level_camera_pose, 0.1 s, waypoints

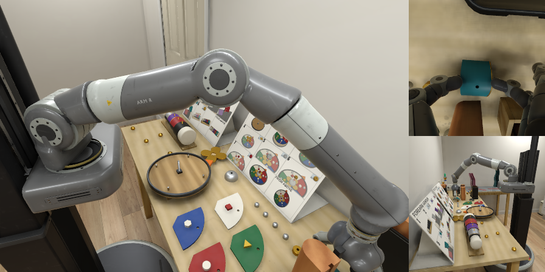R 357 624 306, 3 100 -1, 42 -2 -91, 50, tips 0 -38 161, 30 107 170, 0 35 164, -30 107 170. Base. Camera 657, 0 53 85, 100 0 0
R589656326503600499542498409050t500500500i500500500m500500500r500500500 B500500500

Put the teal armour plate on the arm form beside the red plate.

R589654326502600499542498409035t500503498i500497501m500494498r500496502 B501500500
